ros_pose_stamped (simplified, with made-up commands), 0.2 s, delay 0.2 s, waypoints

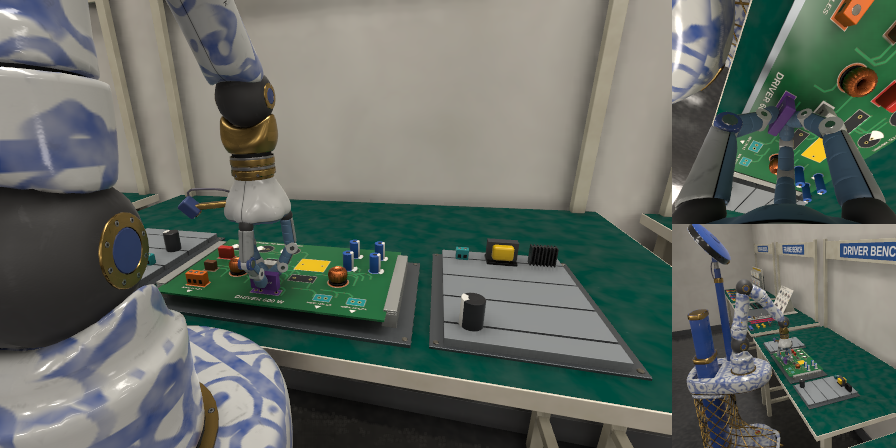R 320 108 57, -1 -1 -100, 93 37 -1, 5, tips 0 -14 145, 5 7 143, -5 7 144. Base. Camera 10 -267 299, 75 58 -33, 60 -80 -4
pose: {position: {x: 0.3203, y: 0.1085, z: 0.0571}, orientation: {x: 0.560, y: 0.829, z: -0.009, w: 0.000}}
gripper: {position: 0.0050}
thumb: {thumb_x: 0.0000, thumb_y: -0.0145, thumb_z: 0.1454}
index: {index_x: 0.0047, index_y: 0.0070, index_z: 0.1435}
middle: {middle_x: -0.0052, middle_y: 0.0069, middle_z: 0.1443}
base: {forward: 0.0000, left: 0.0000, turn_left: 0.000}

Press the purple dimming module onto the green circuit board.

pose: {position: {x: 0.3203, y: 0.1085, z: 0.0489}, orientation: {x: 0.560, y: 0.828, z: -0.009, w: 0.000}}
gripper: {position: 0.0381}
thumb: {thumb_x: 0.0000, thumb_y: 0.0187, thumb_z: 0.1221}
index: {index_x: -0.0271, index_y: -0.0155, index_z: 0.1086}
middle: {middle_x: 0.0276, middle_y: -0.0165, middle_z: 0.1081}
base: {forward: 0.0001, left: 0.0001, turn_left: 0.000}
